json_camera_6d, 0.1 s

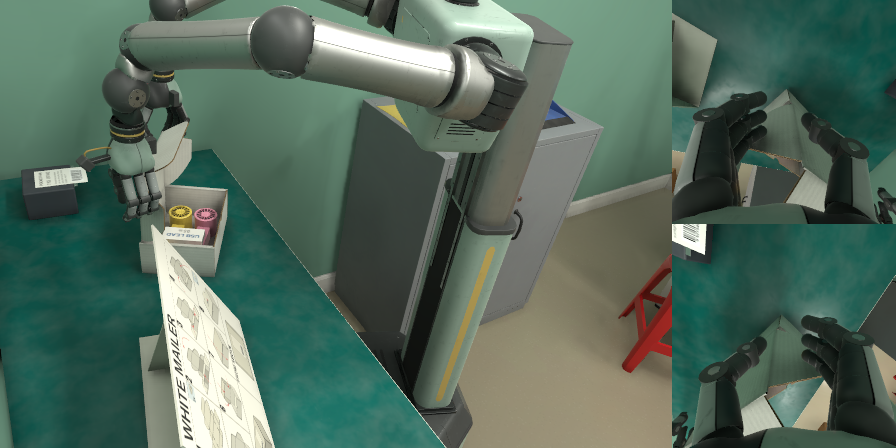R -417 -208 1299, -18 80 57, 61 -36 71, 40, tips 0 -29 145, 23 28 147, 0 28 147, -23 28 146. L -400 -40 1064, -18 81 56, -70 -51 50, 40, tips 0 30 145, 23 -28 146, 0 -28 146, -23 -28 146. Base. Camera 1622, 12 -81 -57
{"right": {"position": [-0.417, -0.208, 1.299], "rotation": [-0.774, -0.473, 0.421, 0.607, -0.365, 0.706], "gripper": 0.040, "thumb": [0.000, -0.029, 0.145], "index": [0.023, 0.028, 0.147], "middle": [0.000, 0.028, 0.147], "ring": [-0.023, 0.028, 0.146]}, "left": {"position": [-0.400, -0.040, 1.064], "rotation": [-0.688, 0.306, -0.659, -0.703, -0.506, 0.499], "gripper": 0.040, "thumb": [0.000, 0.030, 0.145], "index": [0.023, -0.028, 0.146], "middle": [0.000, -0.028, 0.146], "ring": [-0.023, -0.028, 0.146]}, "base": [0.000, 0.000, 0.000]}

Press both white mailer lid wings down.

{"right": {"position": [-0.419, -0.204, 1.301], "rotation": [-0.772, -0.478, 0.418, 0.607, -0.360, 0.709], "gripper": 0.040, "thumb": [0.000, -0.029, 0.145], "index": [0.023, 0.028, 0.147], "middle": [0.000, 0.028, 0.147], "ring": [-0.023, 0.028, 0.146]}, "left": {"position": [-0.400, -0.038, 1.067], "rotation": [-0.686, 0.301, -0.662, -0.702, -0.511, 0.496], "gripper": 0.040, "thumb": [0.000, 0.030, 0.145], "index": [0.023, -0.027, 0.146], "middle": [0.000, -0.028, 0.146], "ring": [-0.023, -0.027, 0.146]}, "base": [0.000, 0.000, 0.001]}
